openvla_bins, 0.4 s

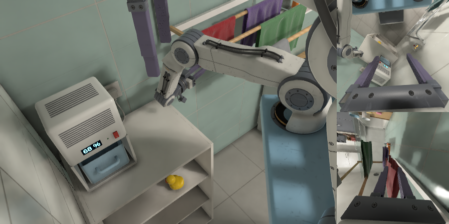R 151 -200 1126, 68 -57 45, -72 -43 55, 26. L -14 -94 393, 12 70 71, -18 72 -67, 80. Camera 1737, -12 -70 -71

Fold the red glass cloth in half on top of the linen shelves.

129 128 128 128 128 128 39 128 128 128 128 128 128 210
